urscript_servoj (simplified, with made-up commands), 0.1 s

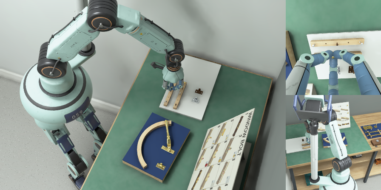R joints -44 27 105 -7 42 -31, 339 336 79, 0 0 -100, 18 98 0, 0, tips 0 -9 146, 7 4 146, -6 4 146. Torso joints 282. Base. Camera 983 -470 1550, -40 39 -83, 72 70 -2
servoj([-0.7604, 0.4795, 1.8339, -0.1255, 0.7392, -0.5438])
rq_move(254)
set_thumb([0.000, -0.009, 0.146])
set_index([0.007, 0.004, 0.146])
set_middle([-0.006, 0.004, 0.146])
set_torso([0.282])
set_base([0.000, 0.000, 0.0000])

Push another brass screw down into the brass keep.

servoj([-0.6574, 0.4469, 1.8522, -0.1101, 0.7441, -0.5974])
rq_move(255)
set_thumb([0.000, -0.008, 0.146])
set_index([0.004, 0.002, 0.144])
set_middle([-0.004, 0.003, 0.144])
set_base([0.000, 0.000, 0.0001])
